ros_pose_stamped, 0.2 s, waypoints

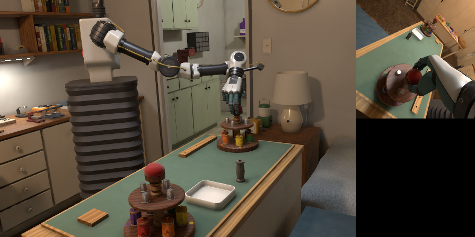R 551 -423 172, 0 0 -100, -55 -83 0, 43, tips 16 17 124, 24 75 125, 6 75 126, -10 43 56, -22 42 51. Base. Camera 115 -1718 479, 14 96 -24, 99 -16 -7
pose: {position: {x: 0.5511, y: -0.4235, z: 0.1719}, orientation: {x: 0.958, y: -0.288, z: 0.000, w: 0.003}}
gripper: {position: 0.0432}
thumb: {thumb_x: 0.0157, thumb_y: 0.0170, thumb_z: 0.1244}
index: {index_x: 0.0240, index_y: 0.0755, index_z: 0.1252}
middle: {middle_x: 0.0062, middle_y: 0.0750, middle_z: 0.1257}
ring: {ring_x: -0.0100, ring_y: 0.0431, ring_z: 0.0556}
little: {little_x: -0.0218, little_y: 0.0417, little_z: 0.0508}
base: {forward: 0.0000, left: 0.0000, turn_left: 0.000}

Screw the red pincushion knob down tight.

pose: {position: {x: 0.5515, y: -0.4236, z: 0.1725}, orientation: {x: 0.958, y: -0.288, z: 0.000, w: 0.003}}
gripper: {position: 0.0485}
thumb: {thumb_x: 0.0167, thumb_y: 0.0131, thumb_z: 0.1244}
index: {index_x: 0.0240, index_y: 0.0795, index_z: 0.1253}
middle: {middle_x: 0.0067, middle_y: 0.0790, middle_z: 0.1257}
ring: {ring_x: -0.0104, ring_y: 0.0426, ring_z: 0.0557}
little: {little_x: -0.0214, little_y: 0.0417, little_z: 0.0508}
base: {forward: 0.0000, left: -0.0001, turn_left: 0.000}
